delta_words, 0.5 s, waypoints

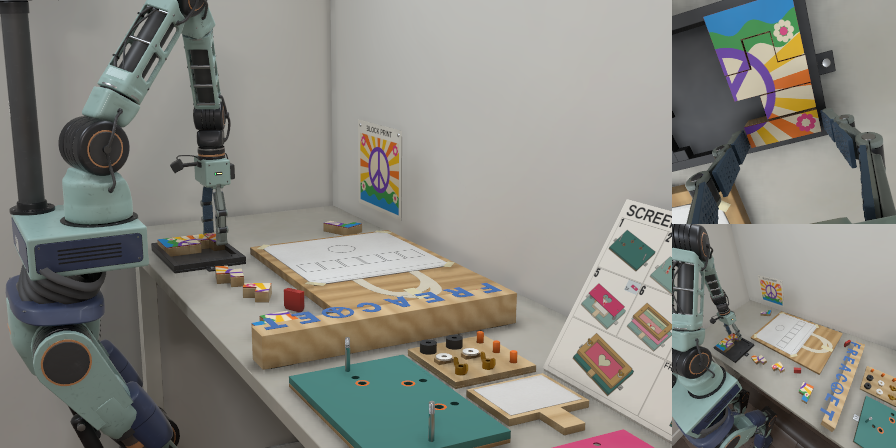R -295 547 2122, 0 100 0, -42 0 91, 90. Base. Camera 586, 0 24 97, 100 1 0

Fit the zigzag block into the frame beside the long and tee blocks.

R right 4 up 36 near 17 cw 7 tipright 1 close 21
